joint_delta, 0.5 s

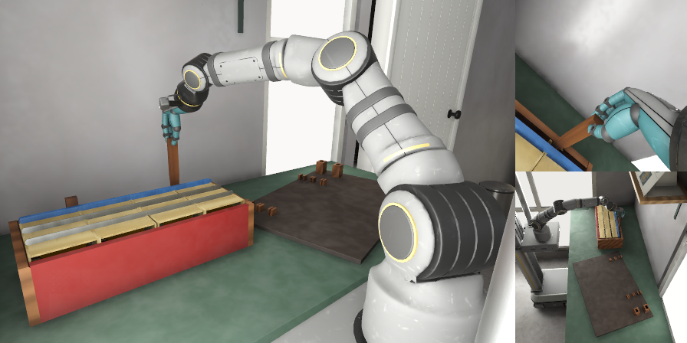R joints 25 45 47 65 -55 38 32, 697 17 247, 20 -1 -98, 98 -4 20, 10, tips 13 26 104, 20 48 106, 6 49 105. Torso joints 585. Base. Camera -79 383 428, 73 -61 -30, -63 -77 2

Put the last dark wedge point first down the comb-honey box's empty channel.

R499499488518493482523490t501512497i498493497m500496498 B500500500
